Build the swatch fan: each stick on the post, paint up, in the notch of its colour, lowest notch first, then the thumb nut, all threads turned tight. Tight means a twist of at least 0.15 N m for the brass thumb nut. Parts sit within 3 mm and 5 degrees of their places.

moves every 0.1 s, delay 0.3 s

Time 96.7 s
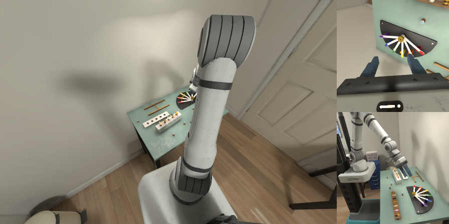C549 R546631423510582556443551436070e527523321

hold
hold
hold
hold
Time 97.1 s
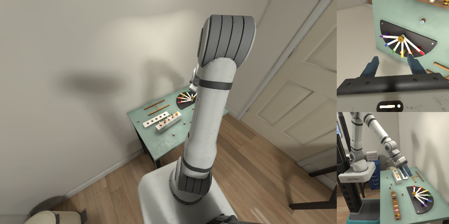C549 R546631423510582556443551436070e527523321

done
